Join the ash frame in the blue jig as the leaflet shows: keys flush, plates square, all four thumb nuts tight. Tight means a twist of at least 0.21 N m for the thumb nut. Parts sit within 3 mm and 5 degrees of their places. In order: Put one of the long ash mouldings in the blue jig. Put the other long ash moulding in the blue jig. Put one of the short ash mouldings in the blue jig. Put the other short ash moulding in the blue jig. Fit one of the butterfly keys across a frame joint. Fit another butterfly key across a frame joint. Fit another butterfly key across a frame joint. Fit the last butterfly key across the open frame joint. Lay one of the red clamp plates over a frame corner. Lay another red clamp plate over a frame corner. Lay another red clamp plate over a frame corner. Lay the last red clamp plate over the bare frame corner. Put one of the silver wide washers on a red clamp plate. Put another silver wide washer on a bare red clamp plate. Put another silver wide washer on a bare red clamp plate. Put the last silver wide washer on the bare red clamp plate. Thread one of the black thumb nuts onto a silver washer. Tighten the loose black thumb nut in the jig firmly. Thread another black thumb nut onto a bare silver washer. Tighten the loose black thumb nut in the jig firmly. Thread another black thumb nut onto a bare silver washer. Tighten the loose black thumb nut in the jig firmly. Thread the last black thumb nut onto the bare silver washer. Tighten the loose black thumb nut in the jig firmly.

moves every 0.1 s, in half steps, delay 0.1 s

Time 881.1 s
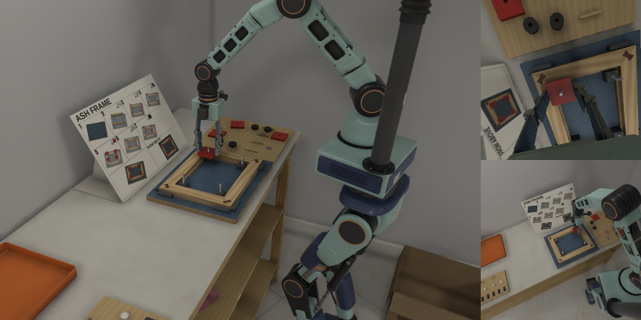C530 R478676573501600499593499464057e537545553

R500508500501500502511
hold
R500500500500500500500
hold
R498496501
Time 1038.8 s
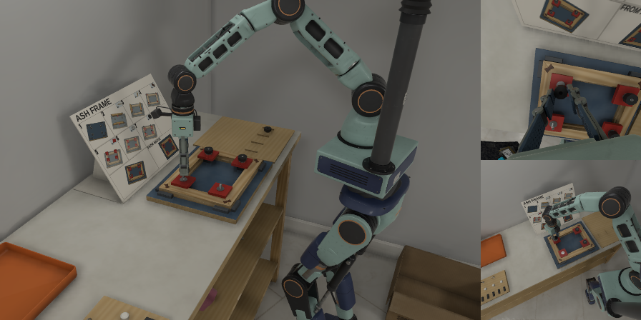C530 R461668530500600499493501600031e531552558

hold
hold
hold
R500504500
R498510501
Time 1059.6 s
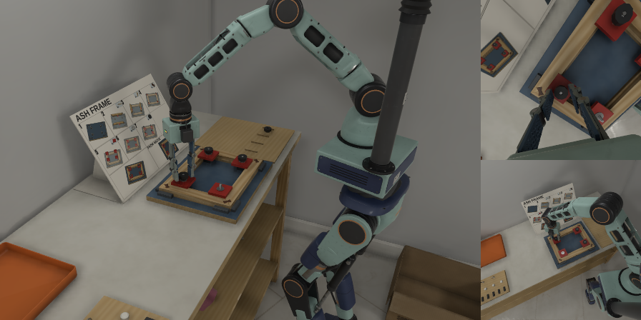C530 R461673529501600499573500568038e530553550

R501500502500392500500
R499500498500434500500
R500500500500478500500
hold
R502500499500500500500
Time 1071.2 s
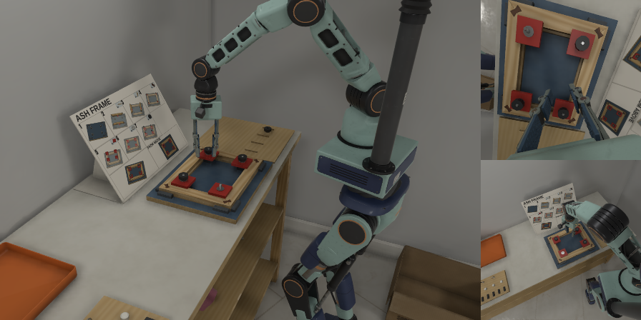C530 R481667561500600499404499470040e544541533

R572500605501412497500
R570500605501410497500
R570500605499412498500
R572500605500412500500
R572500605502412499500e529490564
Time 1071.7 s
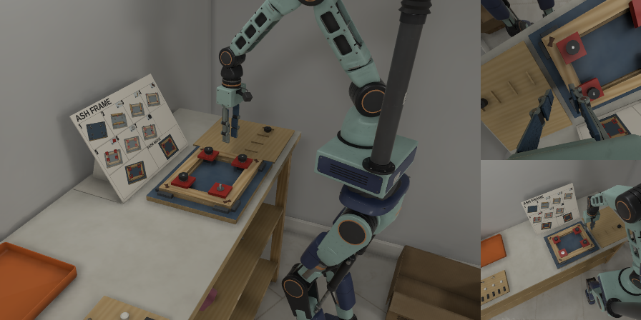C530 R500667591500600499459499409040e551534555

R573500608502410499500e526494563
R572500606502410499500
R570500605502412499500
R572500605502412499500
R572502606499410498500
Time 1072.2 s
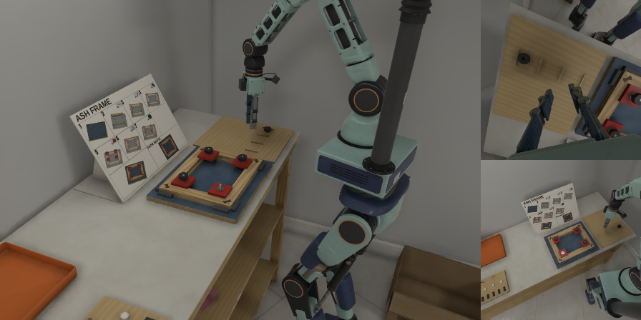C530 R520667621500600500543500410040e560534574

R565508594499420498500
R556514583502430499500
R541522561503448501500
R528532540502466499500
R516542522502480499500
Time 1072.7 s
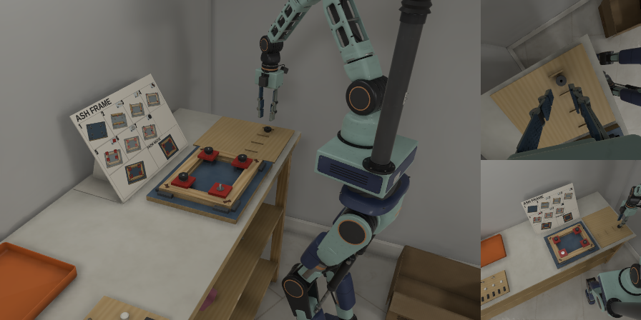C530 R533672641501600499585499448040e566538590

R504542509500492500500
R502526504
hold
hold
hold
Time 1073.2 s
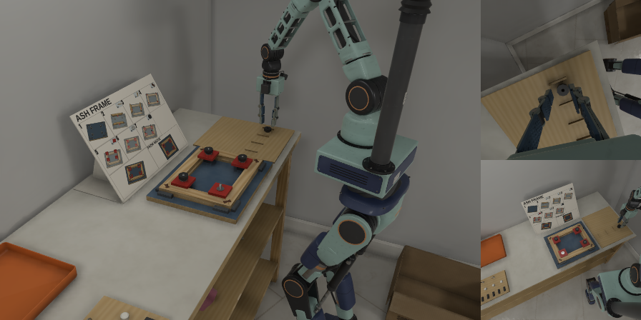C530 R533678642501600499587499451040e564541594

R501510493503504501500
R502520488503506501500
R501526491501504502500
R501526497
R501518502
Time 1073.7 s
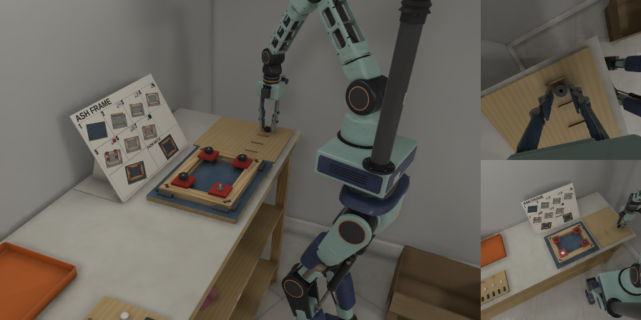C530 R534683640499600500586501448040e563543595

R500508500500500500481
hold
hold
hold
hold
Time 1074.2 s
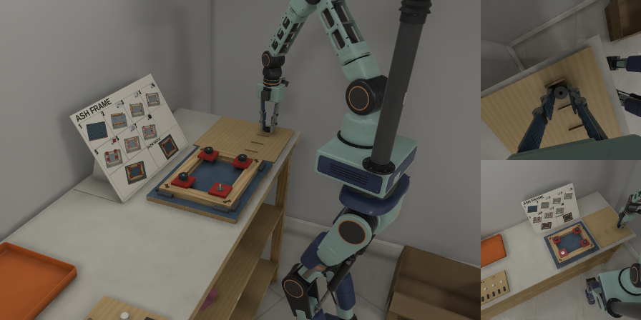C530 R534684640499600500586501448031e563543595

hold
R500494500
R500468500e502484480
R498440496e513470464
R493420477500488500500
R485420452499474498500
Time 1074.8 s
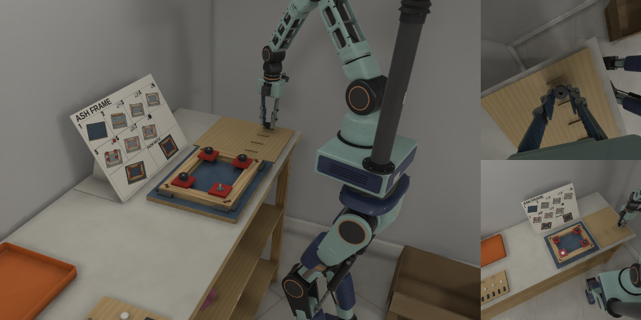C530 R533675640499600501586501449031e566537588

R473446420499458498500
R463478396499444498500
R459496387499438498500
R458500383497436499500
R459502387498438501500
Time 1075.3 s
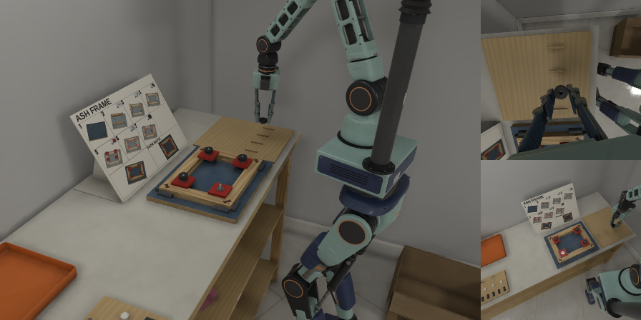C530 R525665614500600501600500495031e570529574

R461502384498436501500
R460500382497436499500
R459500387497438499500
R459502387498438501500
R458502383500436500500
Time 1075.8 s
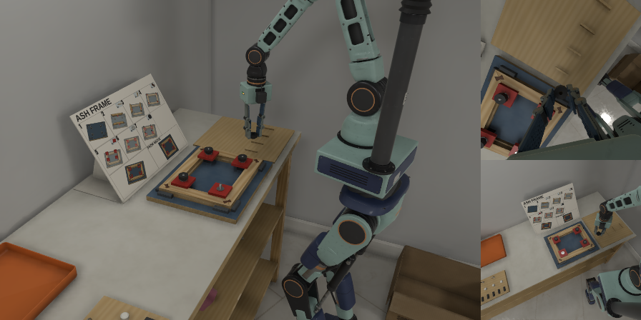C530 R515665582500600500585500553031e569527566

R458500383500436500500e477504471
R459500387498438501500e473506472
R458502383498436501500
R459502385498438501500
R461502384498438501500
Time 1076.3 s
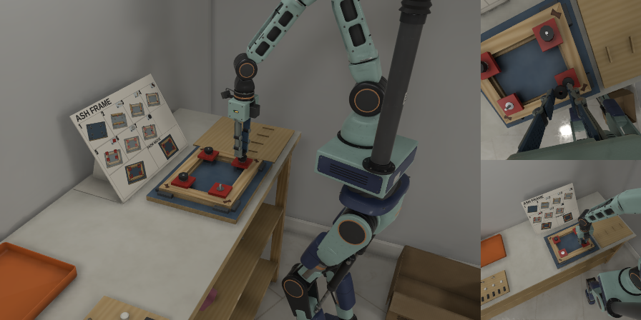C530 R504665550500600501538499593031e561529558

R460500389500438500500
R465502400500444500500
R469506415498454501500
R478512438498466501500
R484514457498476501500
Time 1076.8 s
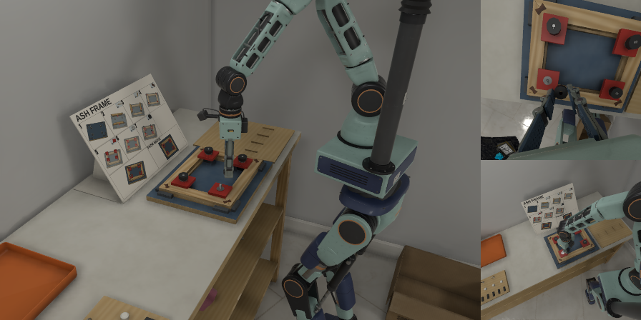C530 R495666522500600501487499599031e549535553

R493510477498488501500
R497502493500496500500
R500500500
hold
hold
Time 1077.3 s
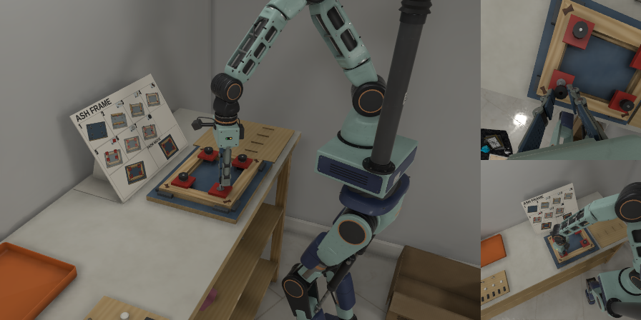C530 R494668518500600500478500598031e547537552

hold
R488498503498500501500
R480498504497500499500
R486500504
hold
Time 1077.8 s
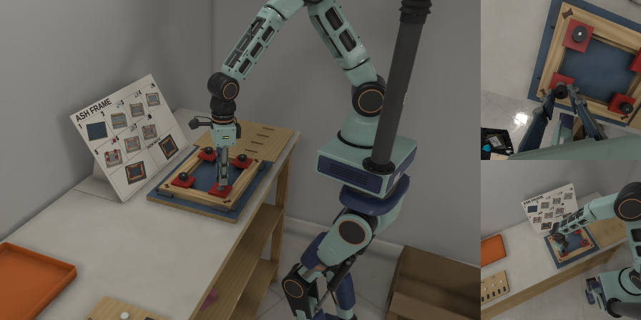C530 R491668518501600499478501598031e546538553

R500500500
hold
hold
R498504501
R497510499
R497512499
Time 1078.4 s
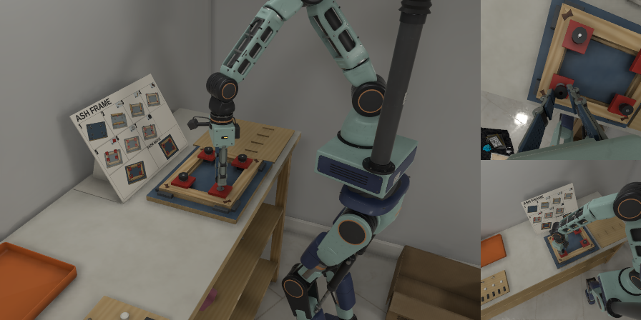C530 R491668518500600499478501598031e545539553

R500500500
hold
hold
hold
hold
